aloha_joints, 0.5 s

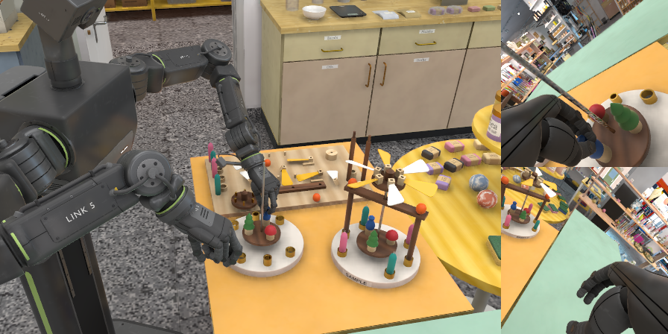R joints 113 75 -97 129 78 -73 48, 454 -251 334, 0 0 -100, 99 17 0, 30, tips 12 18 104, 20 61 105, 6 60 105, -8 34 55, -18 33 50. L joints 77 69 -110 125 34 -28 48, 437 179 100, 10 -12 -99, -78 61 -15, 1, tips 12 -35 104, 19 -42 103, 5 -53 106, -8 -36 47, -19 -35 43. Torso joints 782. Base. Camera 668 -802 909, -22 80 -56, 97 26 -1
[1.349, 1.207, -1.912, 2.180, 0.585, -0.488, 0.835, 0.01, 0.012, -0.035, 0.104, 0.019, -0.042, 0.103, 0.005, -0.053, 0.106, -0.008, -0.036, 0.047, -0.019, -0.035, 0.043, 1.980, 1.302, -1.688, 2.254, 1.363, -1.268, 0.830, 0.37, 0.012, 0.018, 0.104, 0.020, 0.061, 0.105, 0.006, 0.060, 0.105, -0.008, 0.034, 0.055, -0.018, 0.033, 0.050, 0.782, 0.000, 0.000, 0.000]

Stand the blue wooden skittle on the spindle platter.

[1.354, 1.207, -1.913, 2.183, 0.592, -0.493, 0.832, 0.06, 0.012, -0.032, 0.104, 0.019, -0.044, 0.104, 0.005, -0.056, 0.106, -0.008, -0.036, 0.048, -0.018, -0.035, 0.043, 1.980, 1.303, -1.688, 2.254, 1.363, -1.268, 0.830, 0.37, 0.012, 0.018, 0.104, 0.020, 0.060, 0.105, 0.006, 0.060, 0.105, -0.009, 0.034, 0.055, -0.017, 0.033, 0.050, 0.782, 0.000, 0.000, 0.000]
